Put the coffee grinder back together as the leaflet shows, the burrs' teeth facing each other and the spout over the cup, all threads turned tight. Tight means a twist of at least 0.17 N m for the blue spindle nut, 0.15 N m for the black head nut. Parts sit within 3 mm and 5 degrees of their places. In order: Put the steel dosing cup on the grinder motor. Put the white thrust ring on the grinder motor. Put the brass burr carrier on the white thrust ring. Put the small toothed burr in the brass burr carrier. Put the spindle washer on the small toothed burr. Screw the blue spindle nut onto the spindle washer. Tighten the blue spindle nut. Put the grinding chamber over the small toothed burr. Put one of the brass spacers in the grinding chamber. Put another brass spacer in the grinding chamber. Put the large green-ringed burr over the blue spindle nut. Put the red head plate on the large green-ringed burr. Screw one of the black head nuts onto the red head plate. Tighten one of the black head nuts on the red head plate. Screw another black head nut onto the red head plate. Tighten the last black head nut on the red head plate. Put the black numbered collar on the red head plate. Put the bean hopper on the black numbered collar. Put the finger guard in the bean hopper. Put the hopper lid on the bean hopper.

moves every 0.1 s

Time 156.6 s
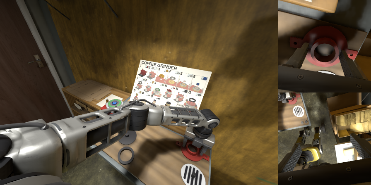C533 R590504247500600500586500449110e599483184 L564631319500600500584500446070e494562310

hold
hold
L500500500500500500460
L500500500500500500460
L500500500500500500460
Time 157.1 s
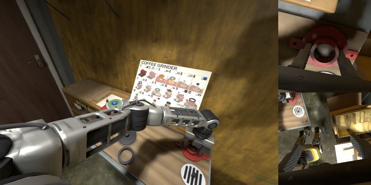C533 R590504247500600500586500449110e599483184 L565631319500600500584500446058e494562310

L500500500500500500490
L500500500500500500490
L500500500500500500490
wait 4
L497490502e496493506
L492480505e490488513
L483472510
L474469513
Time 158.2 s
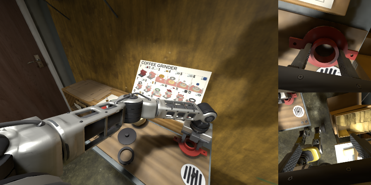C533 R590504247500600500586500449110e599483184 L559622322500600500584500446058e489558315

L466468517
L461469520
L459472522
L458474523
L456476523e458487513
